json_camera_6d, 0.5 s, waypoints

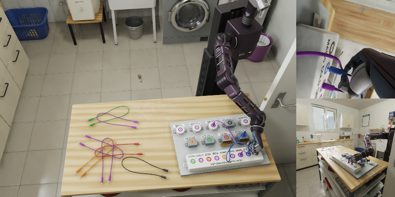R 539 289 1440, -70 71 6, 54 58 -61, 0, tips 14 29 90, 16 41 91, 6 36 54, -8 34 49, -18 33 45. Base. Camera 1427, -3 -61 -79
{"arm": {"position": [0.539, 0.289, 1.440], "rotation": [0.466, 0.396, 0.791, 0.542, 0.579, -0.609], "gripper": 0.000, "thumb": [0.014, 0.029, 0.090], "index": [0.016, 0.041, 0.091], "middle": [0.006, 0.036, 0.054], "ring": [-0.008, 0.034, 0.049], "little": [-0.018, 0.033, 0.045]}, "base": [0.000, 0.000, 0.000]}

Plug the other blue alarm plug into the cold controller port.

{"arm": {"position": [0.540, 0.294, 1.446], "rotation": [0.466, 0.396, 0.791, 0.542, 0.579, -0.609], "gripper": 0.000, "thumb": [0.016, 0.040, 0.085], "index": [0.018, 0.031, 0.084], "middle": [0.006, 0.037, 0.053], "ring": [-0.009, 0.035, 0.047], "little": [-0.018, 0.034, 0.044]}, "base": [0.000, 0.000, 0.000]}
